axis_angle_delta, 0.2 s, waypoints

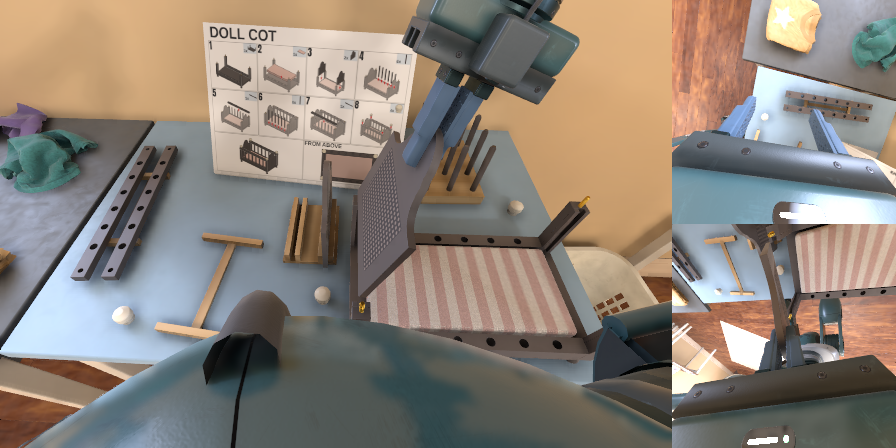R 311 -143 314, -17 38 -91, -24 -91 -34, 8. L 412 339 301, 10 36 -93, 97 -25 1, 75. Base. Head -12 52. Camera 103 -16 503, 60 -13 -79, -21 -98 0

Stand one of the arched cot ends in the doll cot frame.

right position: 0.2 -0.1 -1.4; rotation: -0.09 0.99 -0.14 0.6; gripper: 0.0
left position: 0.0 0.0 0.0; rotation: -0.47 0.73 0.49 0.3
base: -0.1 0.0 0.0
head: 0.2 -0.5
